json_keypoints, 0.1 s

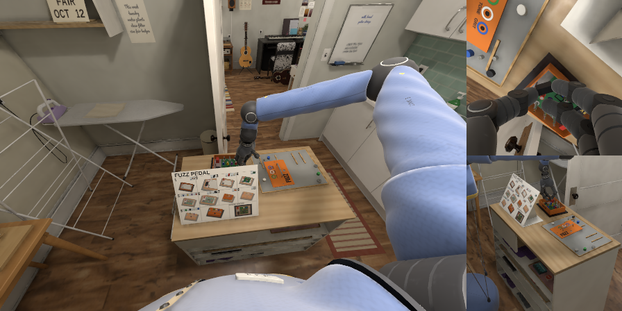R 737 -159 173, 24 -2 -97, -52 84 -14, 11, tips 0 -20 177, 15 19 179, -15 7 177. Base. Camera 137 -17 862, 68 -9 -73, -13 -99 0
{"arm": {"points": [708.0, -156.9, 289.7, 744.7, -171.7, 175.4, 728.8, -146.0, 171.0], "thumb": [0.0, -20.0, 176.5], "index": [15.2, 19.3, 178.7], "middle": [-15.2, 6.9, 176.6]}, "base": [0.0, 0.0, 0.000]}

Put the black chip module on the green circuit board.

{"arm": {"points": [720.0, -128.5, 299.6, 761.0, -144.1, 187.4, 755.6, -125.0, 184.6], "thumb": [0.0, -15.7, 174.6], "index": [15.2, 13.4, 176.4], "middle": [-15.2, 6.7, 176.5]}}
